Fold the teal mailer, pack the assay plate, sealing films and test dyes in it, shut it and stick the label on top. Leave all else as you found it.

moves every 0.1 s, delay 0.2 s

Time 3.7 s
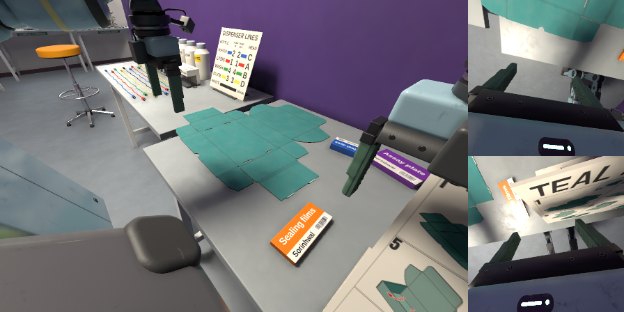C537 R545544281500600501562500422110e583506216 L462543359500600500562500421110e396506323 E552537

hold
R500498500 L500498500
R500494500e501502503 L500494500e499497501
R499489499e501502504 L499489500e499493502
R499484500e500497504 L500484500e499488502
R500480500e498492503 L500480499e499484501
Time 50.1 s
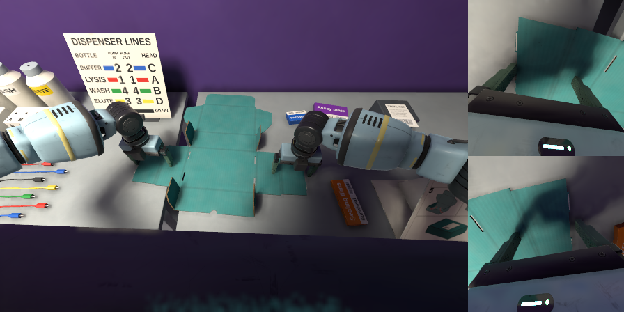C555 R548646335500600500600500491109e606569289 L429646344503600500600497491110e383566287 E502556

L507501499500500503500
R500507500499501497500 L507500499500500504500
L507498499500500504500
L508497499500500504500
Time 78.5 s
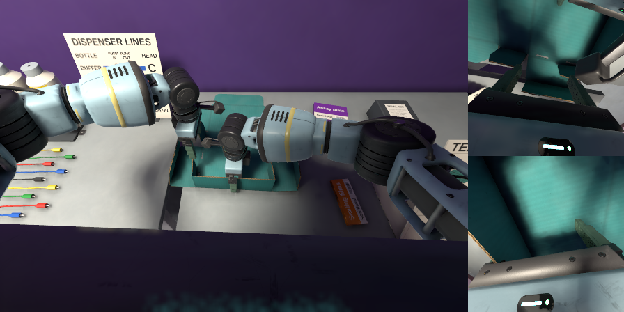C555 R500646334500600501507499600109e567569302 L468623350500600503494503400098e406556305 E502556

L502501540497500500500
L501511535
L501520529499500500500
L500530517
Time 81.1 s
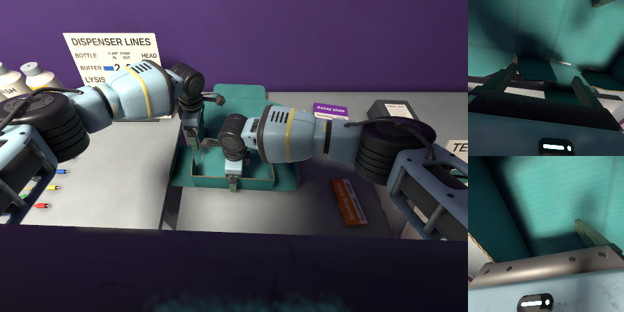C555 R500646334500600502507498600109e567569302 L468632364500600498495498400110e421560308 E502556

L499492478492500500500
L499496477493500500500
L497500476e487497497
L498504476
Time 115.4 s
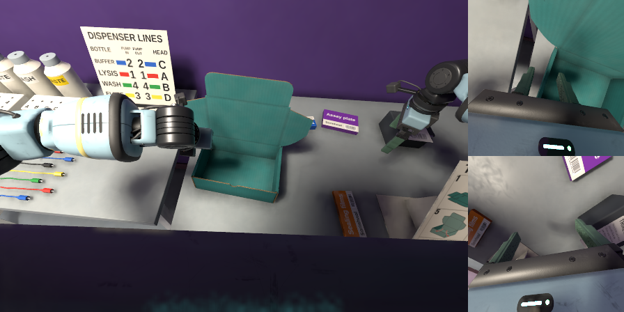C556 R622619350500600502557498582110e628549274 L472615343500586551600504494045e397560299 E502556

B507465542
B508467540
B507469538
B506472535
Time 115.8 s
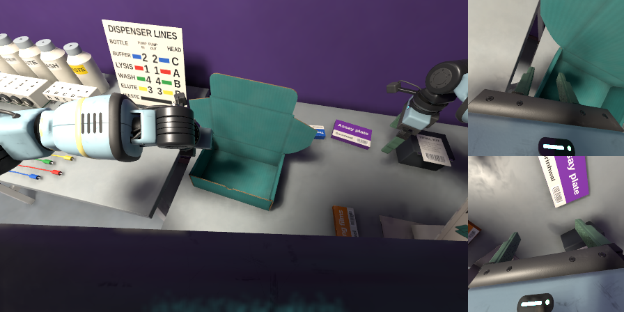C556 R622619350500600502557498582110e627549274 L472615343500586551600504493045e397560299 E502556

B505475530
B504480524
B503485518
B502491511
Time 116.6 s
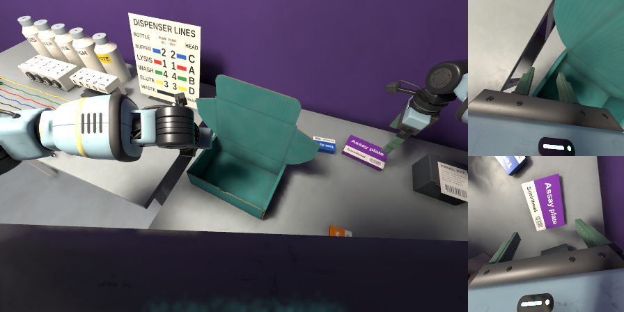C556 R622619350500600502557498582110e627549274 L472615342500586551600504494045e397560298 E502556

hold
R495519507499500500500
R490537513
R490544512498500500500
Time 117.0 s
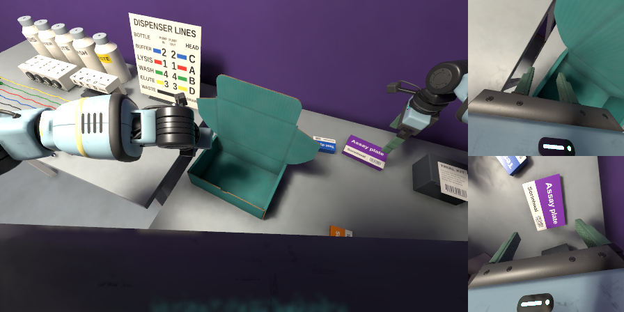C556 R622619350500600502557498582110e628549274 L472615342500586551600504494045e397560299 E502556

R494541509
R496535505
R499527501
R500519500
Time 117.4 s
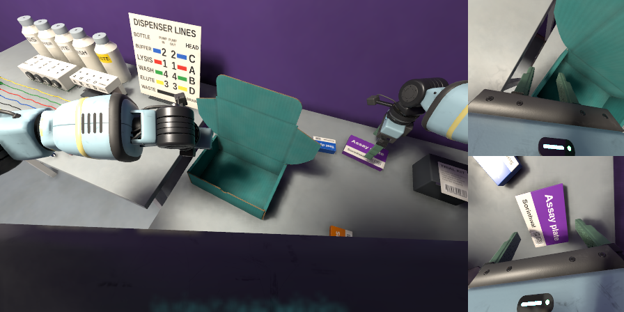C556 R619636355500600499557501582110e619558281 L472615342500586551600504494045e397560298 E502556

R500514500
R499508500
hold
hold
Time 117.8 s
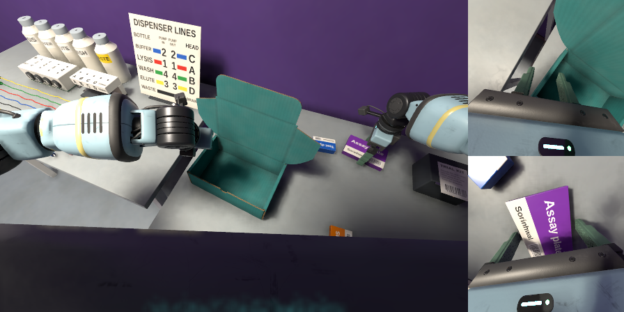C556 R618646355500600500557500582110e615564283 L472615342500586551600504494045e397560299 E502556

R501501500500500499488
hold
R500501500500500500500
hold
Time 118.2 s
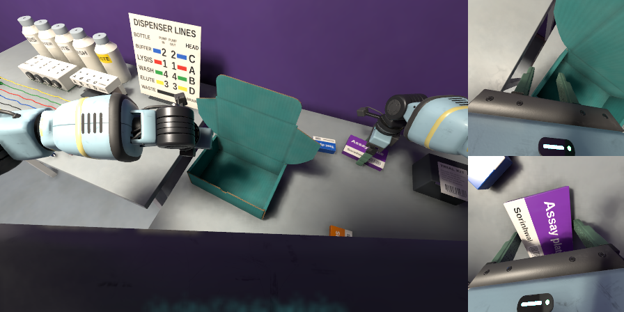C556 R618647355501600500557500582098e615564284 L472615342500586551600504494045e397560299 E502556

hold
hold
R500501500500500500491
hold
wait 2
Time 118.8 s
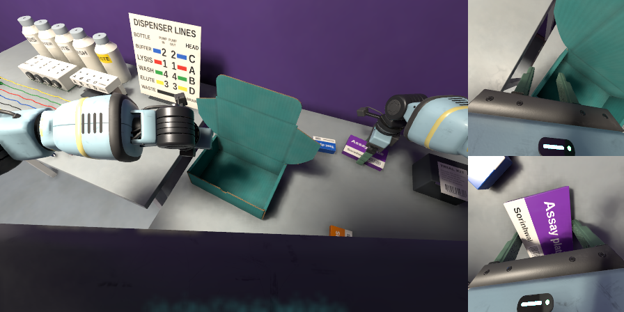C556 R618647355501600500557500582091e615564283 L472615342500586551600504494045e397560299 E502556

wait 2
R496480499e509485497 L482497499
R490460498 L464494498
R476455497500500500500 L457492497
R462467495 L457494495
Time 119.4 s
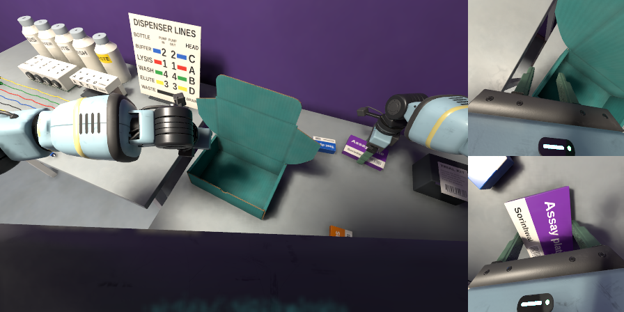C556 R617644355501600500557500582091e616562283 L469615342499586551600504493045e394559297 E502556

R455478495 L458494497
R452486494 L461494498e471488474
R450488494e494493508 L476496498
R452489494e492493510 L492498499
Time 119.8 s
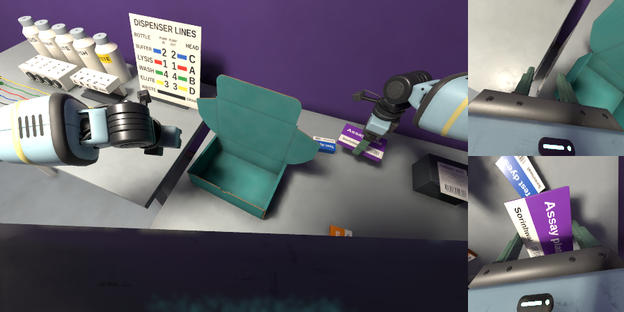C556 R603629353501600500557499582091e620554281 L450612341500586551600504493045e379556286 E502556

R471494496
R491498499
hold
hold
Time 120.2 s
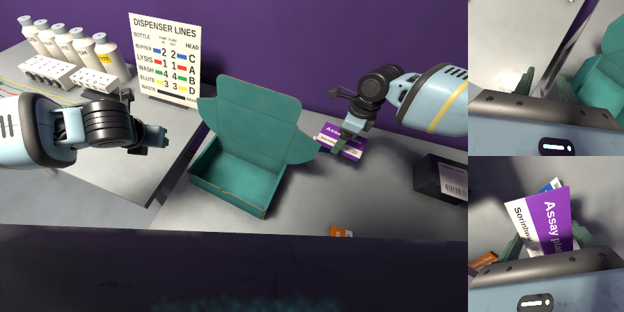C556 R585624351501600500557499582091e618551284 L444610340500586551600504493045e374553282 E502556

hold
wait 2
L499500500
R500499499
hold
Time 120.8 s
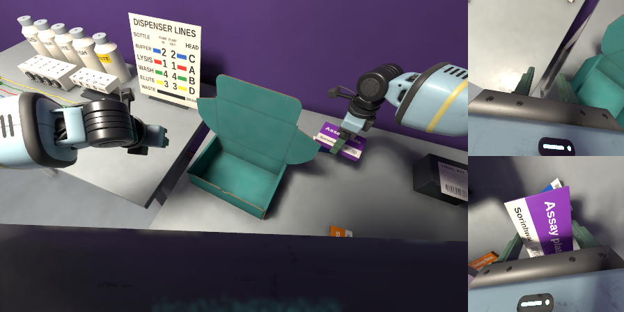C556 R584624351501600500557500582091e618551284 L444610340500586551600504493045e374553282 E502556

hold
hold
B500502498
B499506494
B498511488
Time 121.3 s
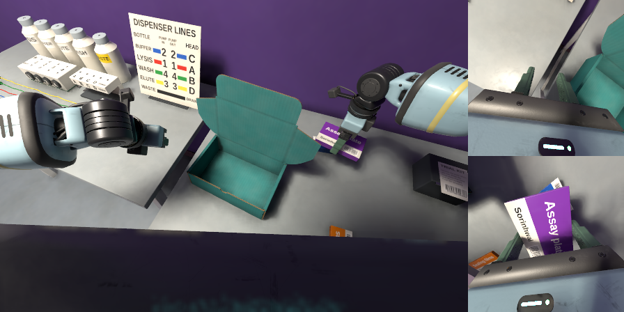C556 R584624351501600500557500582091e618551284 L443610340500586551600504493045e374553281 E502556

L499500500 B497517481
B497523475
B496527470
B496530466
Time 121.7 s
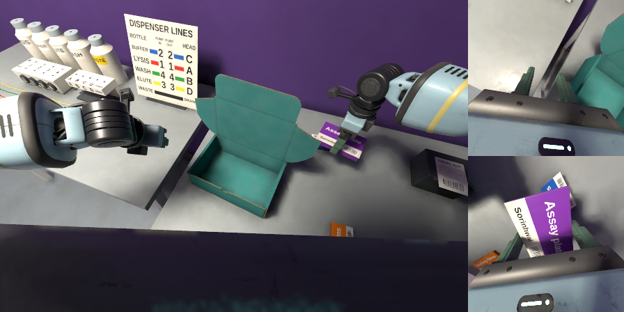C556 R584624351500600500557500582091e617551284 L443610340499586551600505494045e373553281 E502556

R500500500 B495533463
B495535461
B495536460
B495535460
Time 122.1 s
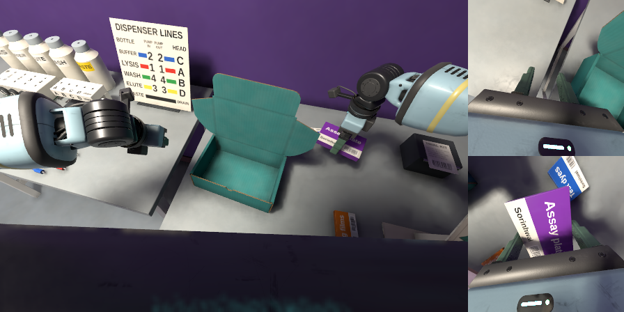C556 R584624351500600500557500582091e617551282 L444610340499586551600505494045e373553283 E502556

B496533462
B496531465
B496528469
B496524473
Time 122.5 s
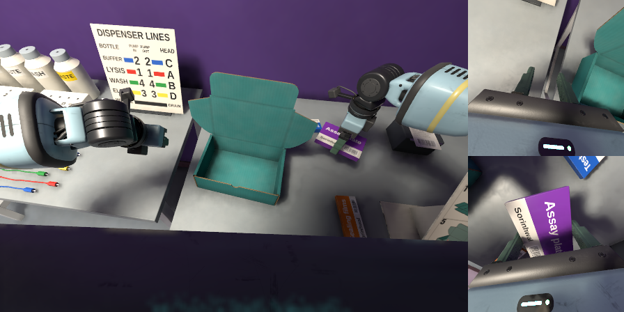C556 R585624351501600500557500582091e618551284 L444610340500586551600504494045e374553282 E502556

B497519479
B498513485
B499507491
hold
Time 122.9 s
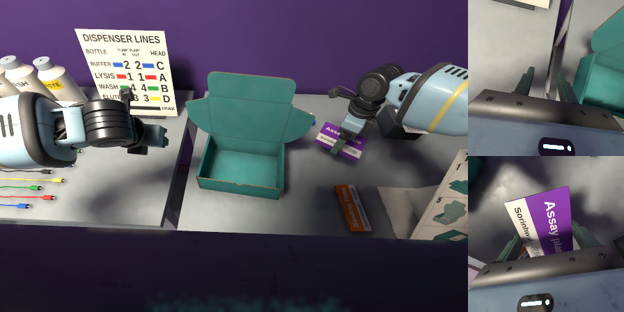C556 R585624351501600500557500582091e618551284 L444610340500586551600504493045e374553282 E502556

hold
hold
hold
hold
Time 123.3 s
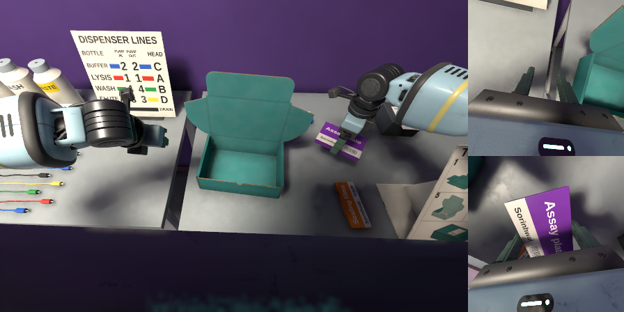C556 R585624351501600500557500582091e618551284 L444610340500586551600504493045e374553282 E502556

R487497481
R475494463500499500500
R472492456500496500500
R472492456500493500500
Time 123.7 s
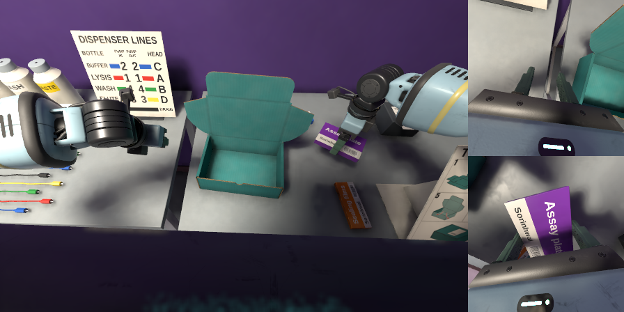C556 R582624348500600500557500582091e619551282 L444610340500586551600504493045e374553281 E502556

R471493456499491500500e508495492
R470493456499491500500e505495495
R470492458499491500500e502497498
R467493460499491500500e497500504
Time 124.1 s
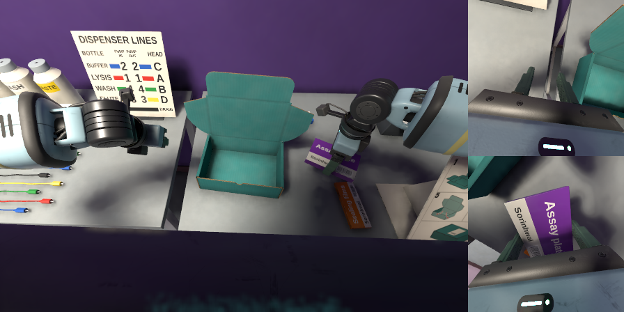C556 R570621329501600500549499587091e624550278 L444610340500586551600504493045e374553282 E502556

R460495470499491500500e487502515
R454498483499492500500e476503525
R451500500500492501500e465503531
R451502512500491500500
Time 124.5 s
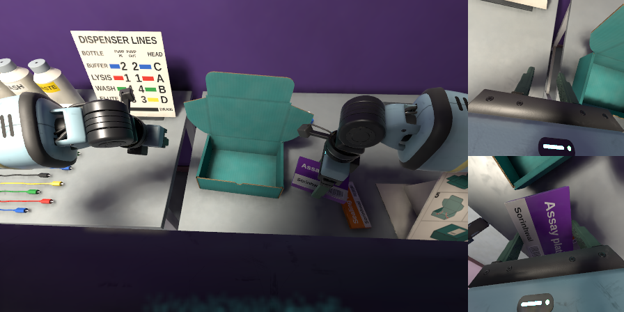C556 R554618312501600500537499593091e622549280 L444610340499586551600505493045e374553282 E502556

R452503519500491500500
R452503521500491501500
R453503522500491501500
R453503522500492500500
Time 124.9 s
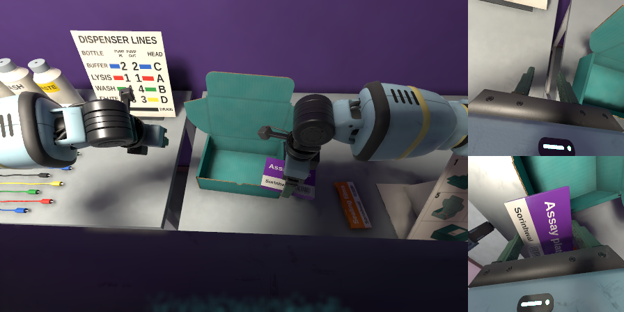C556 R533618316501600500524500597091e605551293 L444610340499586551600504494045e374553282 E502556

R452504522500495500500e450502517
R455503520e453501513
R473501513
hold
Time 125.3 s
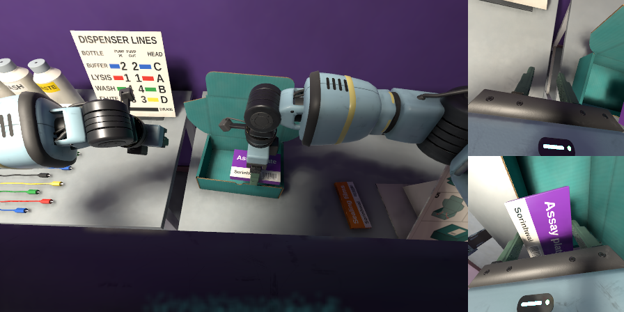C556 R512620325501600499513501599091e584553302 L444610340499586551600505494045e374553282 E502556

R501500501
hold
R500502502
R501510511
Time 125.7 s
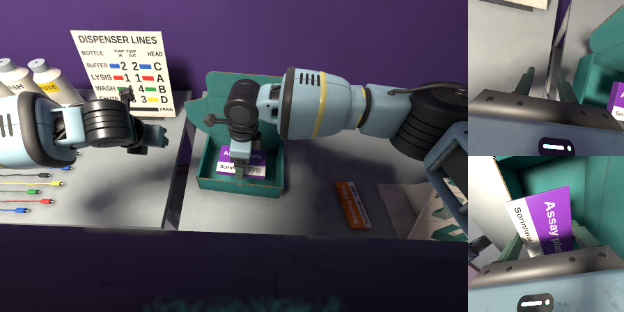C556 R505620329501600499513500599091e576554304 L444610340500586551600504493045e374553282 E502556

R503519519
R503526517
R501531510
R500532504501500500500
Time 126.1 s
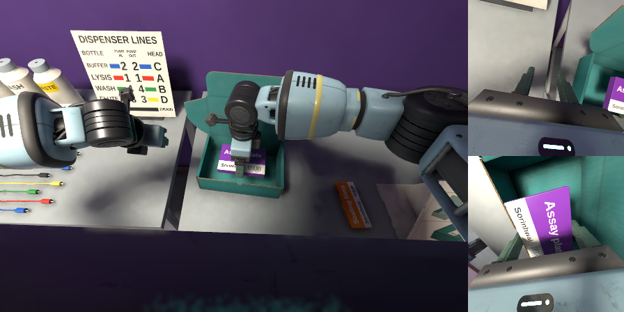C556 R506625333501600499513500599091e575556304 L444610340500586551600504493045e374553282 E502556

R500530501
R500524500e495510497
R500519500e496506498
R500514500
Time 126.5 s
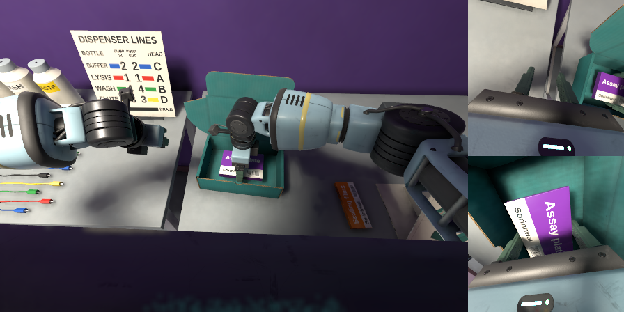C556 R506638336501600500513500599091e572564302 L444610340500586551600504494045e374553282 E502556

R500512499500500500514
R500506500
hold
hold
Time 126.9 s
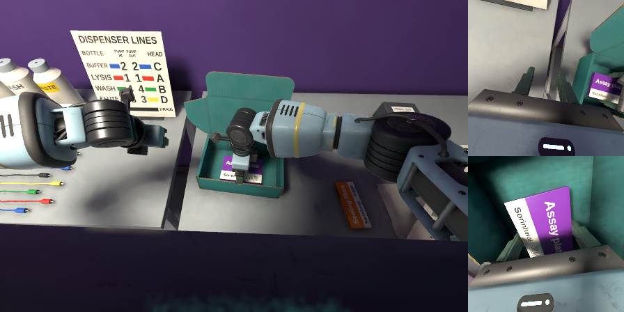C556 R506645336501600500513500599093e570567302 L444610340500586551600504493045e374553282 E502556

hold
hold
R500479500500507500500
R501457500499515500500
R504448499500518500500
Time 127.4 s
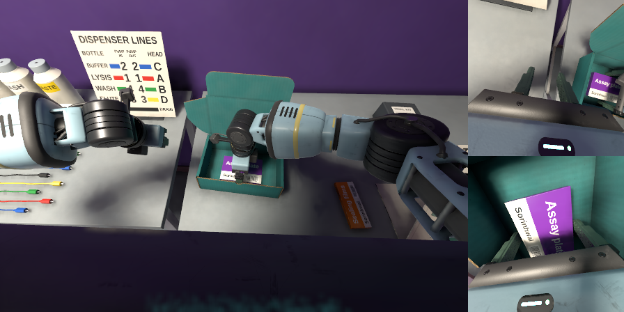C556 R506645335501600500514500599105e570567302 L444610340500586551600504493045e374553282 E502556

R510452495500519500500e518475503
R522461490499519500500e529478499
R535472485499518500491e539484493
R544487482499518500500
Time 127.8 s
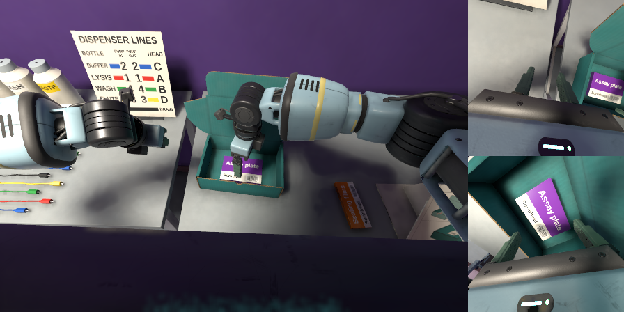C556 R511622334500600500544500590105e581555303 L444610340500586551600504493045e374553282 E502556

R547495481500518500489
R547501480499518500500
R547500480499518500500
R547501480500518499500e543496474
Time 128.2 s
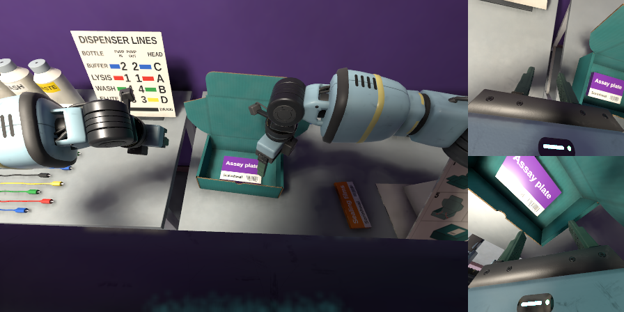C556 R528618326500600500564500577085e596553298 L444611340500586551600504493045e374553282 E502556

R547501480500518499500
R547500480499518500500
R547500480499518500500
R547501480500518500500
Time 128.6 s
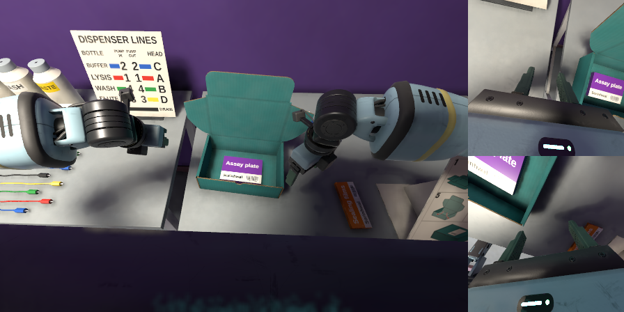C556 R552618316500600500585500553085e620552282 L444610340500586551600504493045e374553281 E502556

R547501480500518500500
R548501480500519500500e529492456
R547501480499519500500e526490455
R547500481499518500500
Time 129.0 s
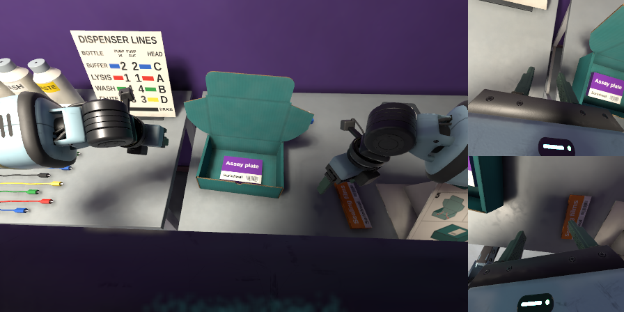C556 R570618308500600500595500531085e631551268 L444610340500586551600504493045e374553281 E502556

R544501482500516500500
R527501488500510499500
hold
hold
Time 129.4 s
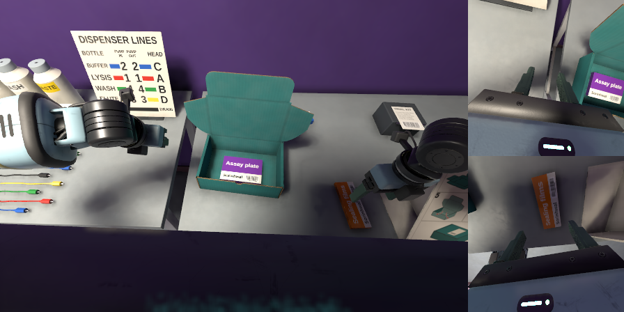C556 R589619300500600500600500505085e641547248 L444610340500586551600504493045e374553282 E502556

R499500502500500500500
hold
R501503501
R500518508
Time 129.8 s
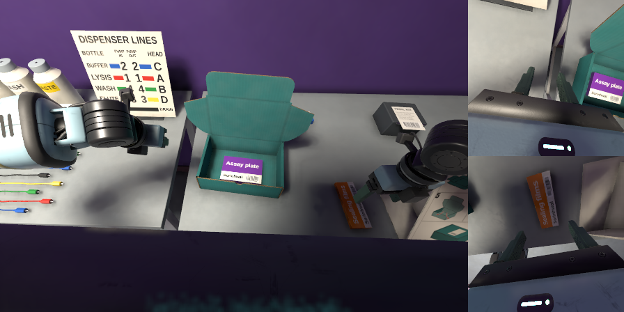C556 R590619300500600500600500504085e642547246 L444610340500586551600504493045e374553282 E502556

R500535516
R500543517
R500542513
R500535508e493511513
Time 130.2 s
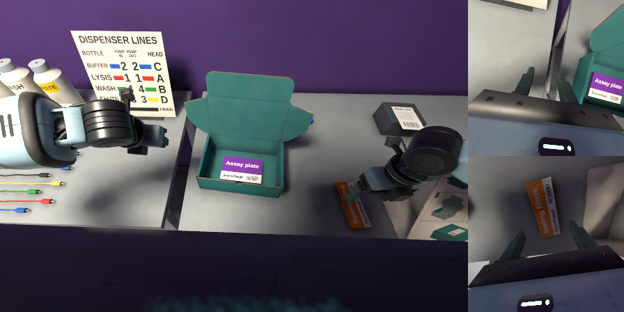C556 R590629305500600500600500504085e640550250 L444610340500586551600504493045e374553282 E502556

R500527503e494507510
R500520501
R500515500500500500478
R500509500
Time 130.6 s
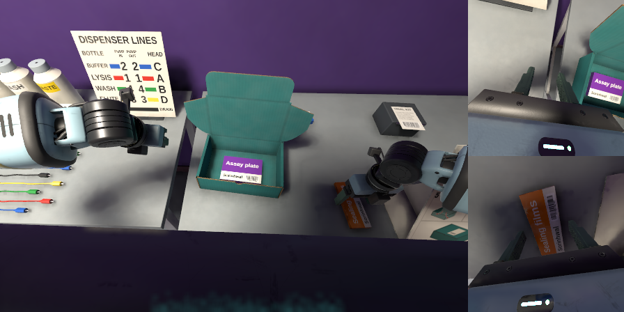C556 R590644308500600500600500504085e637556256 L444610340500586551600504494045e374553282 E502556

hold
hold
R498502499500499500491
hold
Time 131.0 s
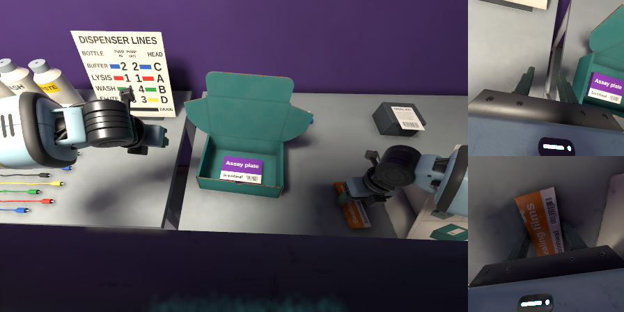C556 R591647308501600500600499504063e636557257 L444611341500586551600504493045e374553282 E502556

hold
hold
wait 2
R497481500
R492462501500498500500
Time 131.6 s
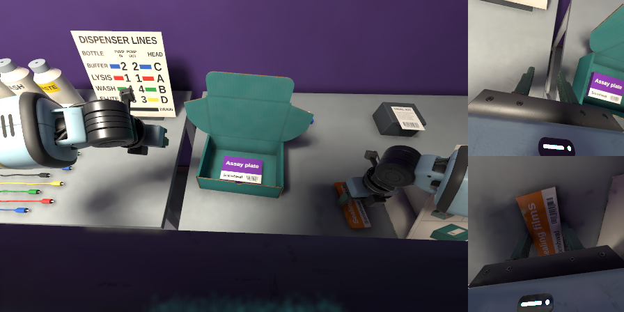C556 R590647308501600500600499505057e636557257 L444611340500586551600504493045e374553282 E502556

R485459504500491500500
R479469505500485500500
R473478507500483500500
R469483508499482500500
